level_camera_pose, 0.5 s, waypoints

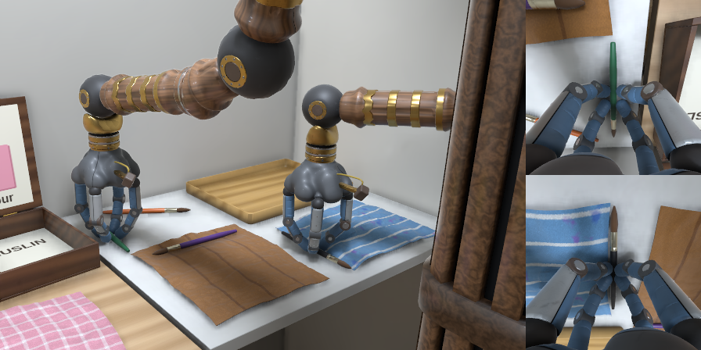R 120 497 1033, 0 100 0, -100 0 9, 9, tips 0 -15 177, 14 3 177, 3 14 177, -14 -2 177. L -304 497 1070, 0 100 0, -13 0 -99, 20, tips 0 20 179, 20 0 180, 1 -20 180, -20 1 180. Camera 516, 1 32 95, 100 -3 0
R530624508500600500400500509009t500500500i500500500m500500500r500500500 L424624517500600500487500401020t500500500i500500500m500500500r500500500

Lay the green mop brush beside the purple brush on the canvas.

R530625508500600500400500509000t500503499i496497498m497496498r504502498 L424624517500600500487500401000t500479487i469500480m500531480r530500480
